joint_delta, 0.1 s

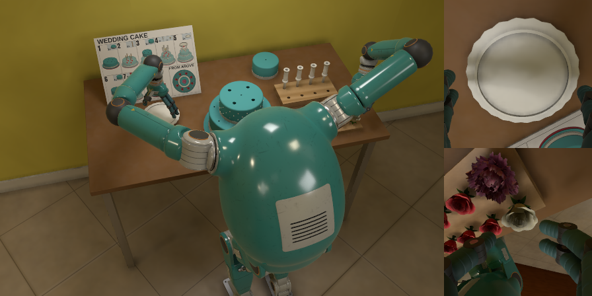R joints 58 126 -68 108 -49 74 -62, 259 -504 825, -32 27 -91, -62 -78 -1, 46, tips 0 -33 146, 12 31 147, -12 31 147. L joints 99 61 -70 81 -92 85 85, 596 235 785, 0 0 -100, 74 67 0, 126, tips 0 75 146, 12 -75 147, -12 -75 147. Torso joints 370. Base. Camera -763 486 2104, 61 -24 -76, -37 -93 0

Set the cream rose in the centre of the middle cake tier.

R496496495504496488501501t500500500i500500500m500501500 Li500500500m500501500 B500500500
